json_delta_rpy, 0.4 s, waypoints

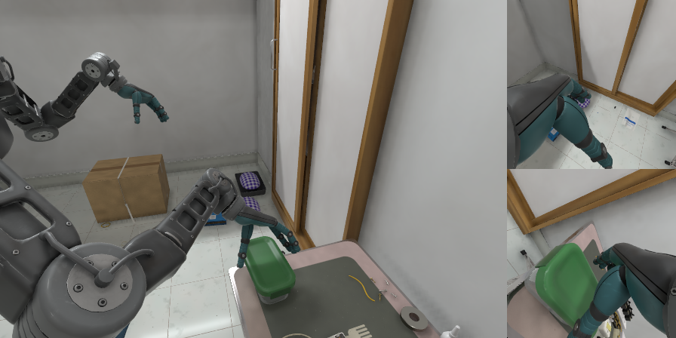R 505 -361 78, -13 -55 -83, 97 -23 -1, 96, tips 17 -23 119, 22 113 121, 4 115 124, -13 118 118. L 429 209 308, 6 -53 -85, -91 -37 17, 96, tips 15 12 123, 21 -106 124, 4 -106 125, -13 -107 122. Base. Camera 222 -721 572, 50 73 -47, 82 -57 -2

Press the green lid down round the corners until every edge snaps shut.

{"right": {"position": {"x": -4.5, "y": 7.7, "z": 41.8}, "rotation": {"roll": -5.2, "pitch": -5.6, "yaw": -1.6}, "thumb": {"thumb_x": -0.2, "thumb_y": -1.0, "thumb_z": -0.9}, "index": {"index_x": 0.1, "index_y": 0.5, "index_z": 0.0}, "middle": {"middle_x": 0.1, "middle_y": 0.0, "middle_z": 0.0}, "ring": {"ring_x": -1.0, "ring_y": 0.0, "ring_z": 0.0}}, "left": {"position": {"x": 0.1, "y": 0.0, "z": -0.1}}, "base": {"forward": -0.1, "left": -0.3, "turn_left": 0.0}}
